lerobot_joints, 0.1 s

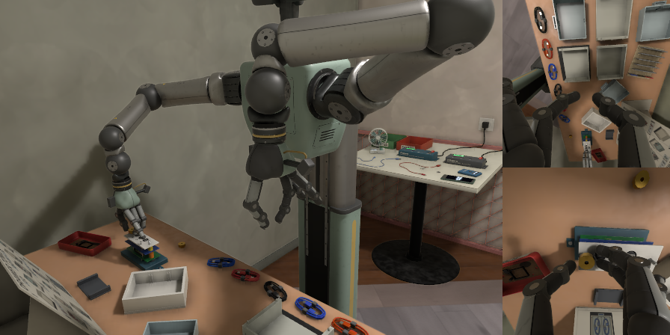R joints 86 57 -106 101 -72 -6 28, 486 -338 97, -1 0 -100, -26 97 0, 31, tips 0 -25 145, 23 23 146, 0 24 147, -23 102 129. L joints 144 60 -130 127 -82 24 -30, 415 323 345, 1 1 -100, 100 0 1, 18, tips 0 18 145, 23 -103 129, 0 -17 147, -23 -103 129. Torso joints 811. Base. Camera 814 805 645, -57 -76 -30, -79 61 -5
{"right_j1.pos": 85.7, "right_j2.pos": 57.0, "right_j3.pos": -105.8, "right_j4.pos": 101.2, "right_j5.pos": -71.7, "right_j6.pos": -5.8, "right_j7.pos": 28.4, "right_grip.pos": 25, "right_thumb_x.pos": 0.0, "right_thumb_y.pos": -25.0, "right_thumb_z.pos": 144.8, "right_index_x.pos": 23.0, "right_index_y.pos": 22.8, "right_index_z.pos": 146.3, "right_middle_x.pos": 0.0, "right_middle_y.pos": 23.7, "right_middle_z.pos": 146.6, "right_ring_x.pos": -23.0, "right_ring_y.pos": 102.2, "right_ring_z.pos": 129.3, "left_j1.pos": 143.9, "left_j2.pos": 59.7, "left_j3.pos": -130.1, "left_j4.pos": 127.2, "left_j5.pos": -82.1, "left_j6.pos": 23.8, "left_j7.pos": -29.9, "left_grip.pos": 14, "left_thumb_x.pos": 0.0, "left_thumb_y.pos": 18.5, "left_thumb_z.pos": 144.6, "left_index_x.pos": 23.0, "left_index_y.pos": -102.9, "left_index_z.pos": 128.7, "left_middle_x.pos": 0.0, "left_middle_y.pos": -17.1, "left_middle_z.pos": 146.8, "left_ring_x.pos": -23.0, "left_ring_y.pos": -102.9, "left_ring_z.pos": 128.7, "t1.pos": 810.8, "forward.pos": 0.0, "left.pos": 0.0, "turn_left.pos": 0.0}

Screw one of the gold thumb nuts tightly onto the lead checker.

{"right_j1.pos": 86.9, "right_j2.pos": 56.5, "right_j3.pos": -107.5, "right_j4.pos": 101.8, "right_j5.pos": -71.2, "right_j6.pos": -5.7, "right_j7.pos": 0.5, "right_grip.pos": 25, "right_thumb_x.pos": 0.0, "right_thumb_y.pos": -24.7, "right_thumb_z.pos": 144.8, "right_index_x.pos": 23.0, "right_index_y.pos": 23.2, "right_index_z.pos": 146.4, "right_middle_x.pos": 0.0, "right_middle_y.pos": 23.8, "right_middle_z.pos": 146.8, "right_ring_x.pos": -23.0, "right_ring_y.pos": 101.6, "right_ring_z.pos": 129.6, "left_j1.pos": 143.9, "left_j2.pos": 59.7, "left_j3.pos": -130.1, "left_j4.pos": 127.2, "left_j5.pos": -82.1, "left_j6.pos": 23.8, "left_j7.pos": -29.9, "left_grip.pos": 15, "left_thumb_x.pos": 0.0, "left_thumb_y.pos": 18.5, "left_thumb_z.pos": 144.5, "left_index_x.pos": 23.0, "left_index_y.pos": -102.5, "left_index_z.pos": 128.3, "left_middle_x.pos": 0.0, "left_middle_y.pos": -17.8, "left_middle_z.pos": 146.4, "left_ring_x.pos": -23.0, "left_ring_y.pos": -102.5, "left_ring_z.pos": 128.3, "t1.pos": 810.8, "forward.pos": -0.1, "left.pos": 0.0, "turn_left.pos": 0.0}
